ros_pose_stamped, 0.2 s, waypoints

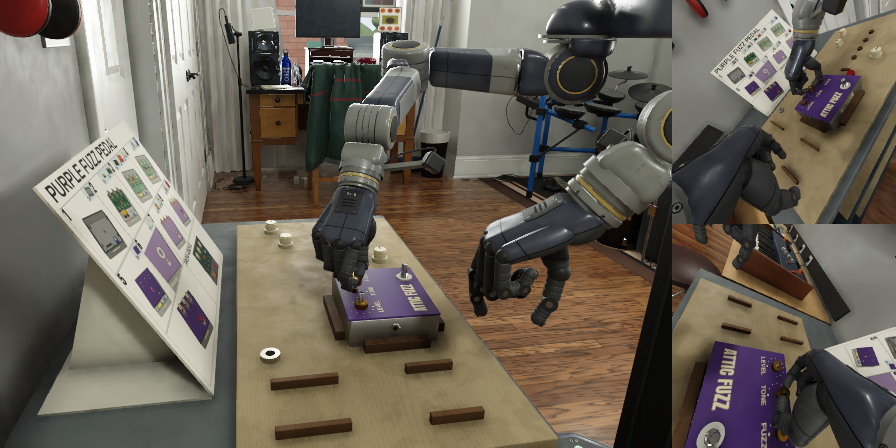R 525 23 68, -1 -2 -100, 51 86 -2, 5, tips 18 33 106, 18 60 108, 6 45 62, -10 42 56, -22 41 51. L 397 226 131, 2 -1 -100, -91 42 -2, 28, tips 15 -17 124, 15 -76 125, 6 -43 74, -10 -40 66, -21 -39 59. Base. Camera 669 680 405, -17 -93 -34, -99 17 1
right_pose: {position: {x: 0.5248, y: 0.0226, z: 0.0678}, orientation: {x: -0.266, y: -0.964, z: 0.012, w: 0.002}}
right_gripper: {position: 0.0049}
right_thumb: {thumb_x: 0.0177, thumb_y: 0.0326, thumb_z: 0.1062}
right_index: {index_x: 0.0180, index_y: 0.0601, index_z: 0.1079}
right_middle: {middle_x: 0.0062, middle_y: 0.0450, middle_z: 0.0623}
right_ring: {ring_x: -0.0103, ring_y: 0.0421, ring_z: 0.0563}
right_little: {little_x: -0.0216, little_y: 0.0411, little_z: 0.0513}
left_pose: {position: {x: 0.3972, y: 0.2256, z: 0.1314}, orientation: {x: -0.541, y: 0.841, z: -0.010, w: 0.005}}
left_gripper: {position: 0.0276}
left_thumb: {thumb_x: 0.0149, thumb_y: -0.0172, thumb_z: 0.1242}
left_index: {index_x: 0.0148, index_y: -0.0762, index_z: 0.1255}
left_middle: {middle_x: 0.0065, middle_y: -0.0433, middle_z: 0.0744}
left_ring: {ring_x: -0.0096, ring_y: -0.0399, ring_z: 0.0659}
left_little: {little_x: -0.0212, little_y: -0.0387, little_z: 0.0592}
base: {forward: 0.0000, left: 0.0000, turn_left: 0.000}

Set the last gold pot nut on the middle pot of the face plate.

right_pose: {position: {x: 0.5251, y: 0.0226, z: 0.0596}, orientation: {x: -0.266, y: -0.964, z: 0.012, w: 0.002}}
right_gripper: {position: 0.0000}
right_thumb: {thumb_x: 0.0185, thumb_y: 0.0391, thumb_z: 0.1029}
right_index: {index_x: 0.0192, index_y: 0.0529, index_z: 0.1046}
right_middle: {middle_x: 0.0062, middle_y: 0.0451, middle_z: 0.0622}
right_ring: {ring_x: -0.0105, ring_y: 0.0424, ring_z: 0.0561}
right_little: {little_x: -0.0211, little_y: 0.0408, little_z: 0.0520}
left_pose: {position: {x: 0.3974, y: 0.2258, z: 0.1312}, orientation: {x: -0.541, y: 0.841, z: -0.010, w: 0.005}}
left_gripper: {position: 0.0275}
left_thumb: {thumb_x: 0.0150, thumb_y: -0.0178, thumb_z: 0.1244}
left_middle: {middle_x: 0.0065, middle_y: -0.0433, middle_z: 0.0746}
left_ring: {ring_x: -0.0097, ring_y: -0.0398, ring_z: 0.0658}
left_little: {little_x: -0.0210, little_y: -0.0387, little_z: 0.0593}
base: {forward: -0.0001, left: 0.0000, turn_left: 0.000}
